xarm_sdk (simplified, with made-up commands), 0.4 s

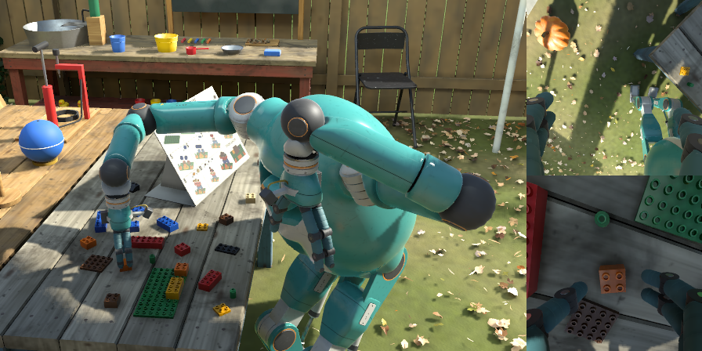R 488 -225 41, 2 4 -100, 32 95 4, 59, tips 0 -38 146, 12 37 146, -12 38 147. L 355 339 325, 0 0 -100, 0 -100 0, 126, tips 0 75 145, 12 -74 147, -12 -74 147. Base. Camera 915 1045 887, -51 -75 -43, -83 56 0
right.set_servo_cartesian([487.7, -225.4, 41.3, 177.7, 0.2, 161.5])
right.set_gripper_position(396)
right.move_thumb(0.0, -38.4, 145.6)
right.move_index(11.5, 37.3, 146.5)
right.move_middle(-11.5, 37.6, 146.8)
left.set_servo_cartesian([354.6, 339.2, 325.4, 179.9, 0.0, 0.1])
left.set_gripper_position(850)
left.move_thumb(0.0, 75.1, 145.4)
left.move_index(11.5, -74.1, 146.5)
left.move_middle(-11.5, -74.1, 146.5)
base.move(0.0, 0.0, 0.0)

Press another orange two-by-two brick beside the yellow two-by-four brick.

right.set_servo_cartesian([487.3, -226.4, 24.9, 177.7, 0.2, 162.0])
right.set_gripper_position(158)
right.move_thumb(0.0, -19.6, 145.7)
right.move_index(11.5, 18.8, 146.6)
right.move_middle(-11.5, 18.2, 146.9)
left.set_servo_cartesian([354.7, 339.3, 325.4, 179.9, 0.0, 0.1])
base.move(-0.2, 0.1, 0.0)
